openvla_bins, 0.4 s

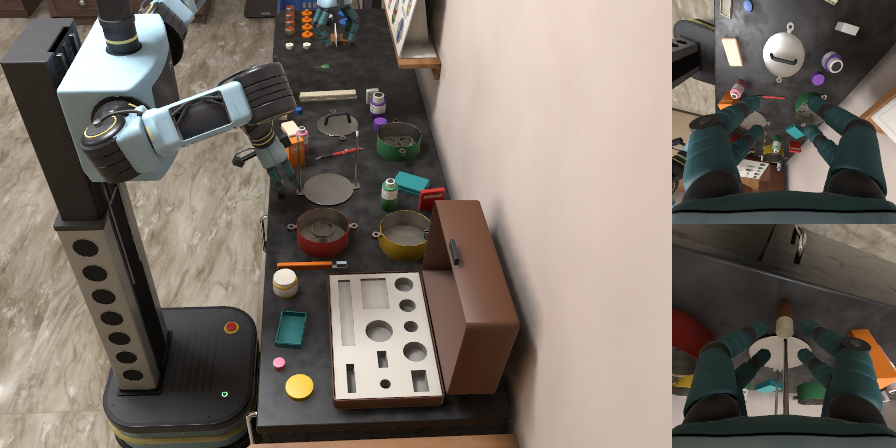R -123 -110 1538, 32 63 71, -31 -64 70, 32, tips 19 -24 131, 19 24 131, -19 24 131, -19 -24 131. L 3 -490 1640, 8 85 53, 92 -27 30, 48, tips 19 32 131, 19 -32 131, -19 -32 131, -19 32 131. Base. Camera 1013, 0 -74 -68

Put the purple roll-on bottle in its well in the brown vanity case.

128 128 128 128 128 128 0 128 138 127 128 117 127 128 117 127 128 139 127 138 133 155 123 105 104 111 128 128 128 128 128 128 128 128 128 128 128 128 128 128 128
